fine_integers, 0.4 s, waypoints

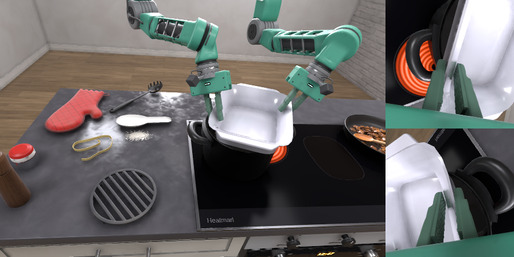R 411 -11 1076, 51 22 -83, -33 -84 -42, 16. L 368 207 1083, 12 -44 -89, -33 -86 38, 15. Base. Camera 921 -156 1457, -78 12 -62, 8 99 9
41115,-1074,107586,-26469,6251,-6609,1616,36772,20708,108340,26681,-4217,2608,1534,0,0,0

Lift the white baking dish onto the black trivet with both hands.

41739,-1834,113401,-26980,7099,-6769,148,38540,20397,113513,26340,-5072,2460,9,-6,-1,0
